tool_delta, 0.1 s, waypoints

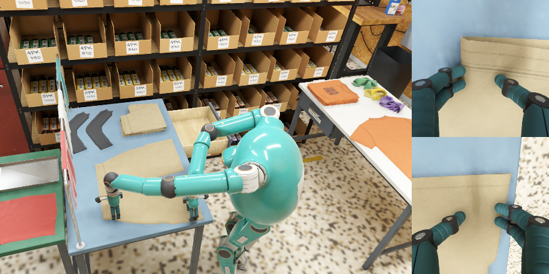R 67 1462 1098, 0 100 0, 33 0 -94, 43, tips 0 -31 145, 12 29 146, -12 29 146. L -309 1461 1080, 0 100 -1, -32 1 95, 43, tips 0 30 145, 12 -30 146, -12 -30 146. Base. Camera 2279, 6 65 76, 100 -10 0

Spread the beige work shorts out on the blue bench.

R500498502501500501491t500504500i500496500m500496500 L500501503501500500492t500496500i500504500m500503500 B500500500
